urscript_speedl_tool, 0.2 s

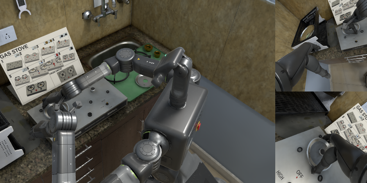R -354 1132 911, -3 100 0, -93 -2 37, 96, tips 15 -21 118, 21 112 120, 4 114 121, -12 110 120, -28 105 102. L -282 928 606, 0 100 0, 89 0 -45, 96, tips 15 12 123, 21 -106 124, 4 -106 125, -13 -107 122, -28 -104 102. Base. Camera 2039, 4 72 69, 100 -6 0

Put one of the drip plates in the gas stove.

speedl(in_tool([0.001, -0.001, 0.021, 0.00, 0.00, 0.00]), a=5) # right
rq_move(0) # right
set_thumb([0.000, 0.000, 0.000]) # right
set_index([0.000, 0.000, 0.000]) # right
set_middle([0.000, 0.000, 0.000]) # right
set_ring([0.000, 0.000, 0.000]) # right
set_little([0.000, 0.000, 0.000]) # right
speedl(in_tool([0.000, 0.000, 0.000, 0.00, 0.00, 0.00]), a=5) # left
rq_move(0) # left
set_thumb([0.000, 0.000, 0.000]) # left
set_index([0.000, 0.000, 0.000]) # left
set_middle([0.000, 0.000, 0.000]) # left
set_ring([0.000, 0.000, 0.000]) # left
set_little([0.000, 0.000, 0.000]) # left
set_base([0.000, 0.000, 0.00])
